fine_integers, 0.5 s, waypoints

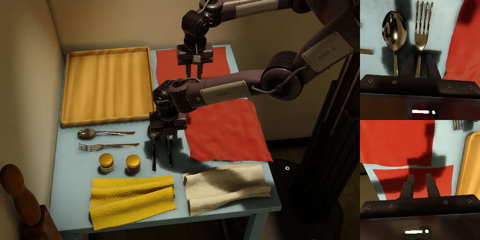R 380 -173 122, 0 0 -100, 100 0 0, 24. L 485 2 15, -1 0 -100, -100 1 1, 24. Base. Camera 549 809 1039, -8 -65 -75, -99 12 0
38023,-17323,12210,-22236,-22163,30,2362,48497,159,1474,22139,-22258,-90,2398,0,0,0

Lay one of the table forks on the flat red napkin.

37996,-17307,12216,-22236,-22165,16,2362,48486,315,1531,22146,-22268,-52,2398,-8,-2,0
